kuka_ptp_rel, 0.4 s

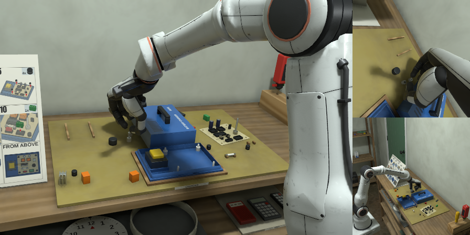R joints 0 12 104 -13 30 -20, 693 -5 862, 3 -21 -98, 98 21 -2, 6, tips 25 46 155, 25 87 157, 9 61 105, -14 57 93, -30 56 84. Torso joints 346. Base. Camera -108 389 1310, 75 -52 -41, -53 -84 9

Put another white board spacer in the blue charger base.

PTP_REL {A1 0.00, A2 0.26, A3 0.68, A4 0.33, A5 -1.22, A6 0.05}
